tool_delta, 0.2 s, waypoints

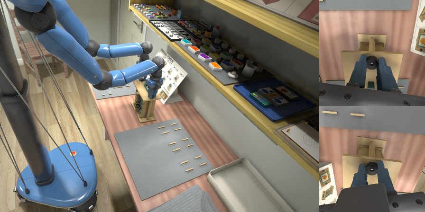R 79 736 968, 0 100 0, -74 0 -67, 23. L 7 735 1136, 0 100 0, 97 0 25, 23. Base. Camera 954, 11 64 76, 99 -17 0

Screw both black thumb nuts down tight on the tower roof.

R501500499500500551494 L500500499499500552494 B500500500
